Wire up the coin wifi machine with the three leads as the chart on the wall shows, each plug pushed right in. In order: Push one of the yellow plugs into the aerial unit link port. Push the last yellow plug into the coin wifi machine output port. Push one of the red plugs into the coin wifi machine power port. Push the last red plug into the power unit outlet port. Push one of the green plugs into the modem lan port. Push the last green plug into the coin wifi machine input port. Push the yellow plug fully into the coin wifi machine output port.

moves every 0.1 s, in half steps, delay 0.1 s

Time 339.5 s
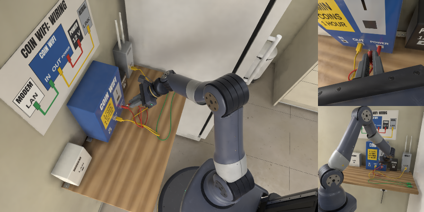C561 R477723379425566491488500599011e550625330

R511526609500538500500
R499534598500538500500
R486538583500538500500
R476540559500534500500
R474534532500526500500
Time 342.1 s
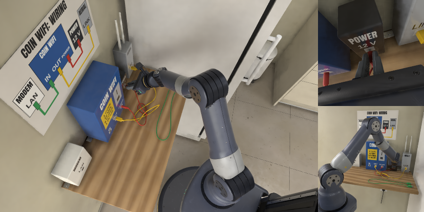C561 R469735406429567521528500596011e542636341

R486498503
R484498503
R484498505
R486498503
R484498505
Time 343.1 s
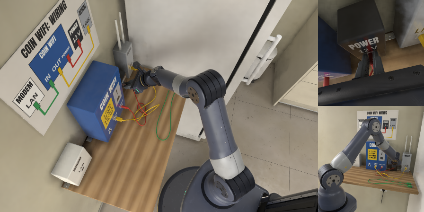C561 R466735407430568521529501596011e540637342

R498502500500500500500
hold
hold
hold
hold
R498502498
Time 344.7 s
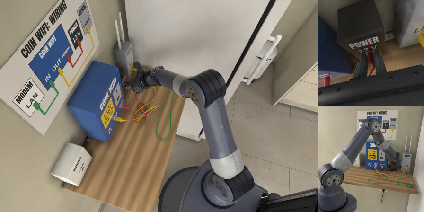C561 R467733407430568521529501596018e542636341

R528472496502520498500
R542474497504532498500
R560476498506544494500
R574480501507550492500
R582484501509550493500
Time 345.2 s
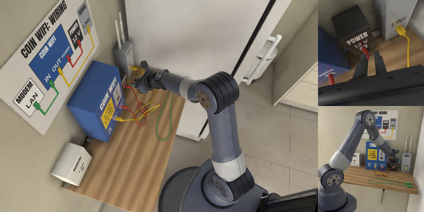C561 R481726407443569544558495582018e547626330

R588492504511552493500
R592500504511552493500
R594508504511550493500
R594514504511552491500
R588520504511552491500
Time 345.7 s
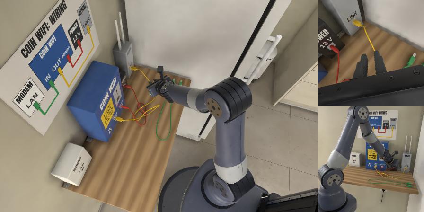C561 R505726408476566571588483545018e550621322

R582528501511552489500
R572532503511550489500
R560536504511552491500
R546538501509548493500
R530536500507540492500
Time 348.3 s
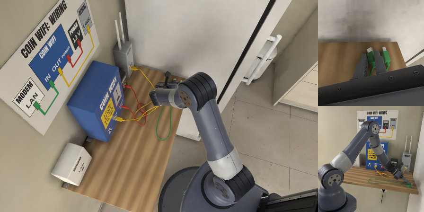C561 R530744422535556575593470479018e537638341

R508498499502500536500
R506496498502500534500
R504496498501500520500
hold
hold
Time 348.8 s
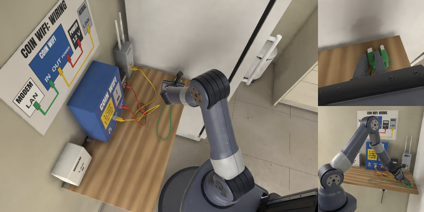C561 R531744422519563575598496478018e543634340

hold
R502498500500500506496
R502498502499500510500
R502508500
R502518500500500502497
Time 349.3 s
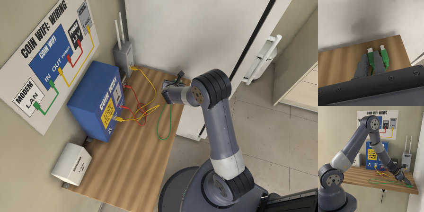C561 R531744422517564575598500478015e544634340

hold
R502508498
R500508498500500500496
R500508498500500500508
R500508498498500502500
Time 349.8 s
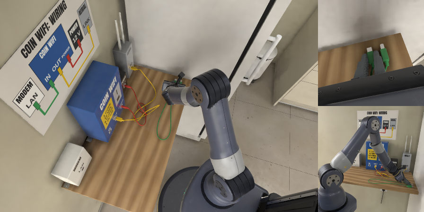C561 R531745422517563576598500478014e543635341

hold
hold
R493476489498486500490
R484446477498472502500
R471430454500466502500
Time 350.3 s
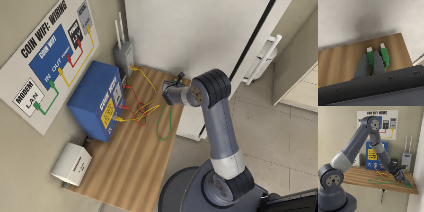C561 R530742421511564576599500485014e546630336

R458436433500464500500
R447446416498466500500
R442456410498468500500
R440466406498470500500
R440474406498472500500
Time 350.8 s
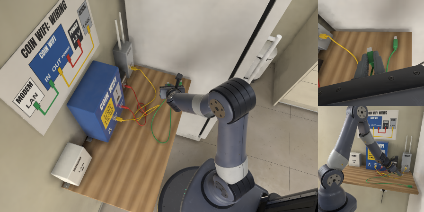C561 R517727400487565575599500517014e553618316

R440478404500474502500
R438482404500474502500
R436486404500474502500
R436488402500476502500
R436492404500476504500
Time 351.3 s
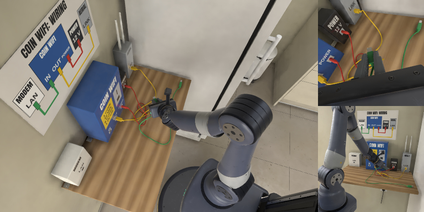C561 R501722374469565570592501540014e556613301

R436494404500474504500
R434496403502474504500
R432498401502474502500
R432500403500474502500
R432502405500476504500
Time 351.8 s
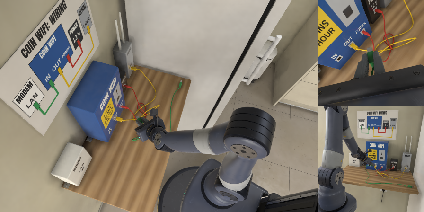C561 R483721347452563561580502560014e554613294

R430504405500474504500
R428508405500474502500
R428510407502474502500
R428512409502472502500
R424516409500470502500
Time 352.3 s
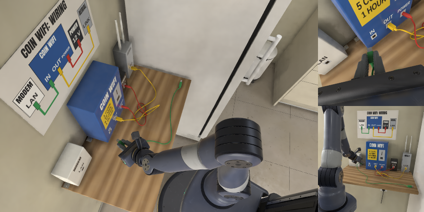C561 R465723322438561549563503577014e545615288

R422520413500468500500
R419526422500466498500
R420532433500464498500
R431534455500468496500
R449532479502474494500
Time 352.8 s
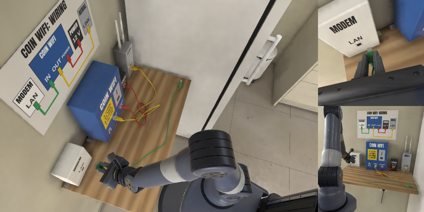C561 R444730300427562528537502593014e530622285

R472518494500486496500
hold
hold
R502500502
hold
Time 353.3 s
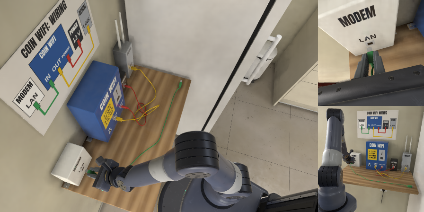C561 R439734299426564522529501596014e526624286

hold
R502498500
hold
R500500502
R498502506500498496500
R495502508500498494500
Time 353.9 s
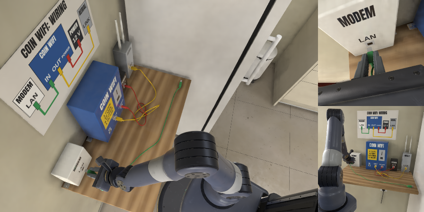C561 R438734299427565522529500596014e526624287

R493500508498500496500
R494500506
R492498505
R492498505
R492498505
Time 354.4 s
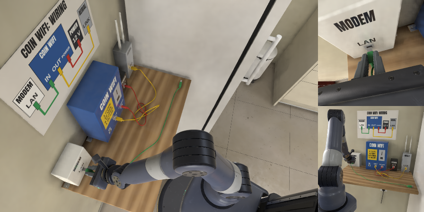C561 R436735301428566521529500596014e525625287

R492498503
R490498503
R488498505
R488498505
R486498505
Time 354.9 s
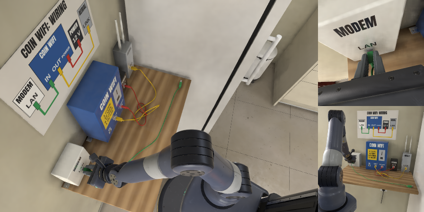C561 R434735301429567521528500596014e524625288

R484498505
R484498507
R486498505
R484498507
R480498507
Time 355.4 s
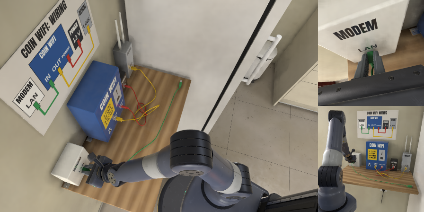C561 R433735302429567521528500596014e523626288

R477498509
R475498508
R473496510
R473496510
R498502502500500500500
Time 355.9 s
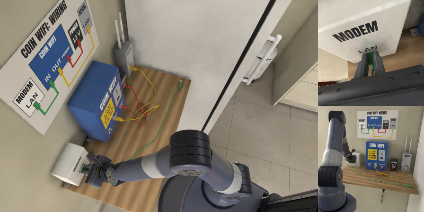C561 R432735302430568521529500596014e523626288

hold
hold
hold
hold
R500502502
R502502500
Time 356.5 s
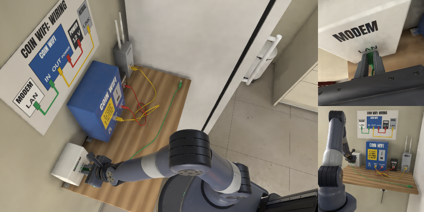C561 R432735302429568521528500596014e523626288

R504500500
hold
hold
R504502500500500500515
R504502500500500500504
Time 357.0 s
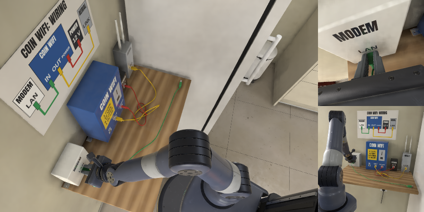C561 R432735302429568521529500596017e523626288

R506492500
R510476499
R524468504502506502500
R539468515504520504500
R558472534506530504500
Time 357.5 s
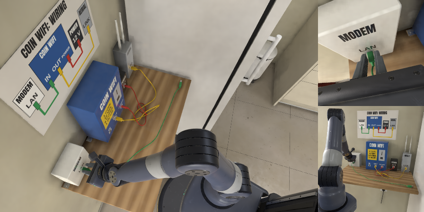C561 R437730303430566526535499594018e529622287

R574476555508534505500
R583482572508534503500
R585488580506532498500
R584492586504530498500
R584496588504528496500
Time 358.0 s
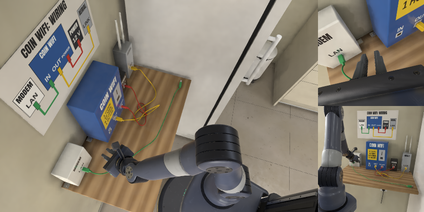C561 R458725322441563550561495579018e540617289

R582498588504528496500
R582498588504526496500
R582500590504526494500
R582502592504526494500
R580504590504524494500
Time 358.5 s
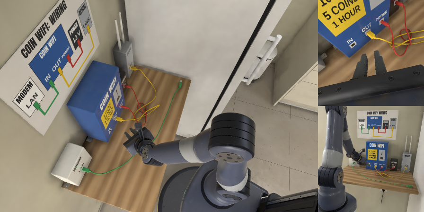C561 R480725345457563565578489562018e547615295

R580504590504524494500
R580506590504526494500
R580508590504526494500
R580508590502524494500
R580508590503526492500
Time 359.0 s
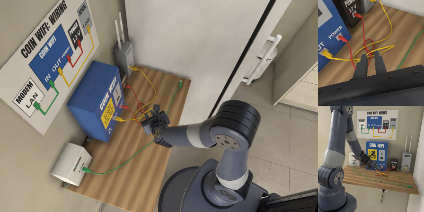C561 R501727369476563574589484543018e549615303

R578512589505526492500
R576514587504526494500
R578516589504530494500
R578518587505532492500
R575522583507532492500
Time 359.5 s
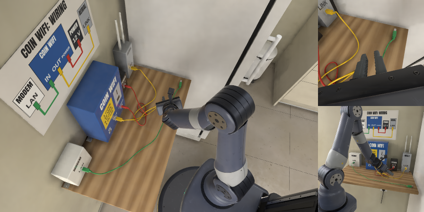C561 R522731393500561579596477518018e548620317

R569528575507534492500
R554530556507534492500
R534528534505530492500
R517520515504522496500
R508510505502510498500
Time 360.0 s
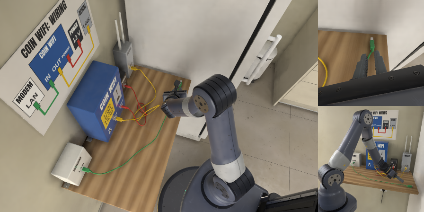C561 R534738406526557578595471490018e542628330

hold
hold
hold
R500504526499504490500
R503510550497510478500
R504514560496512474500
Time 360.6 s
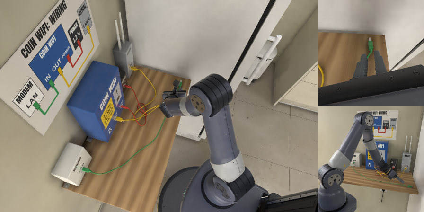C561 R535739410531555577593465487018e539632334

R504514554496510476500
R504518536497506484500
R503520516
R506512502502500500500
R510508499502500504500
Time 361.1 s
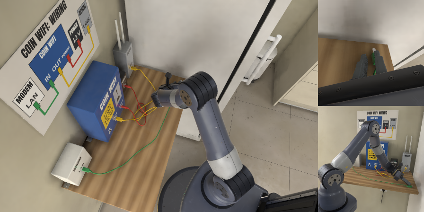C561 R535743420544551574585451482019e535640341

R516508497501500512500
R520508497501500520500
R522510495502500526500
R518512497504498530500
R510508499502500534500
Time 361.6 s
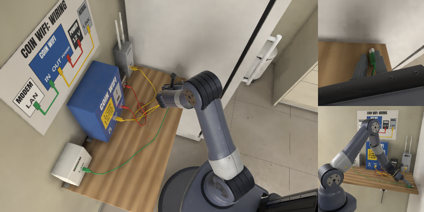C561 R539744419537554575592465481018e540637341

R508500499500502536500
R508496499500500536500
R506496498498500534500
R504498498499500522500
R502498498499500508500
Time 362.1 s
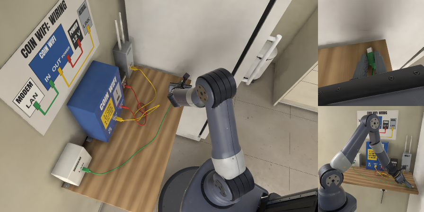C561 R541744419519564575598494480018e548632339

hold
hold
R502500502500500504494
R504500502499500510500
R504508502499500508497
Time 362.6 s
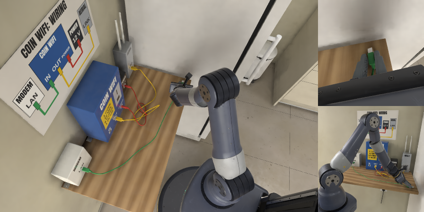C561 R541744420516564575598498480015e549631339

R502518500
R500516500
hold
hold
hold
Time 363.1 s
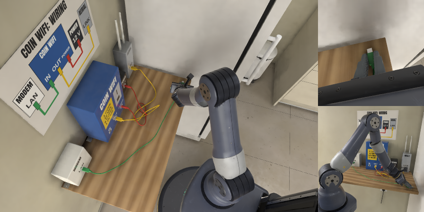C561 R541745420515564575598500480015e549632340

hold
R496488496496490500493
R491464491492482497493
R481442479492474497493
R472438464492468497500
R463442451492464499500
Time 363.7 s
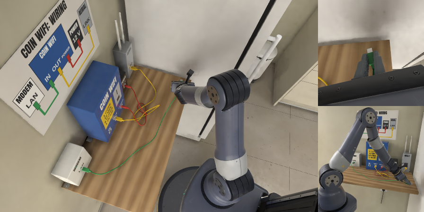C561 R537735415503569573600497499014e555624330

R452450441492464499500
R445458430494464500500
R437466424494464502500
R433472419496464502500
R430478415496464502500
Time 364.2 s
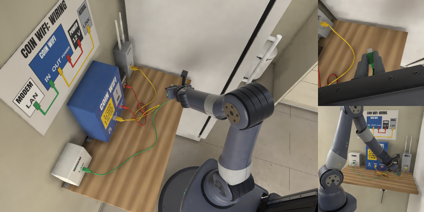C561 R522724396479572566595498532014e560615312

R428486415496466504500
R428490415496466504500
R428496415496466502500
R426500415496466502500
R423506417496466504500
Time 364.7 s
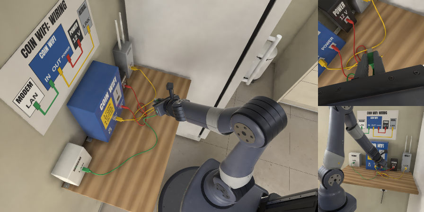C561 R502722373458573554580501560014e561612302

R421508419496466504500
R421514421496466504500
R421518423498464504500
R419522428502464506500e459510513
R418526434502464506500
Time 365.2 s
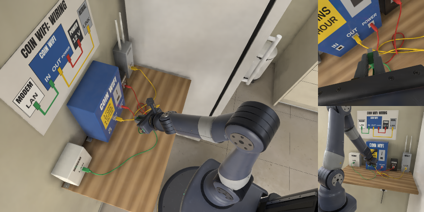C561 R482725352442573536558505582014e557614300

R408536442505460508500
R417542458511464509500
R441534480511472509500
R456530493512478507500
R476518498508488505500
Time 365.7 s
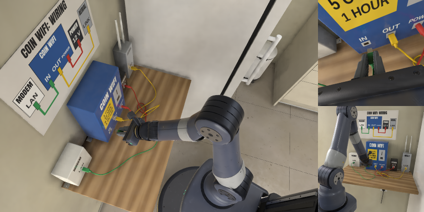C561 R462734343428566523531501595014e539620308

R492506499502496502500
hold
hold
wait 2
R500500500500500498500
R496500502498500494500
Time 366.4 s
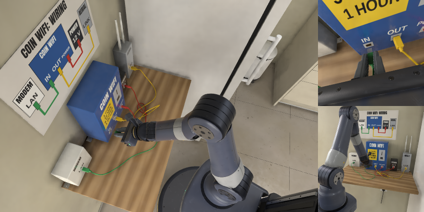C561 R461735343428565522529500596014e537621309

R492498503498500494500
R492498503
R492500501
R490498503
R490498503
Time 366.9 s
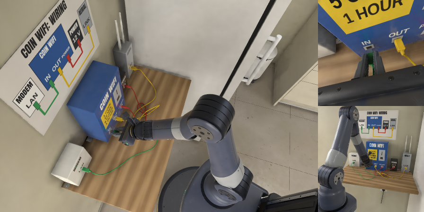C561 R459735343430568522529500596014e537621309

R492498503
R490500503
R488500505
R488500505
R486500505
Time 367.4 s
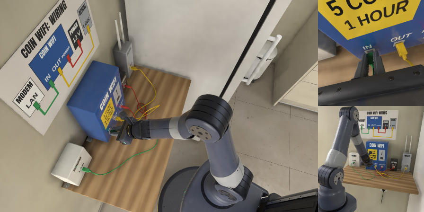C561 R457735344430568522529500596014e536622309

R484500507
R482500507
R484500505
R482498507
R479498509
